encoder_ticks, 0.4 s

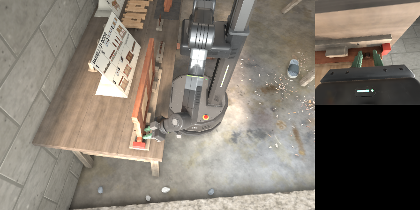R joints -86 79 54 -55 59 123, 302 671 828, 70 -2 -71, 2 100 0, 31. Torso joints 527. Base. Camera 173 1164 1849, 8 -55 -83, -99 -11 -2
1071,2952,2666,1421,2716,3442,31,527,0,0,2048

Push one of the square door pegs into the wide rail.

1050,2933,2685,1427,2730,3455,31,527,0,0,2048
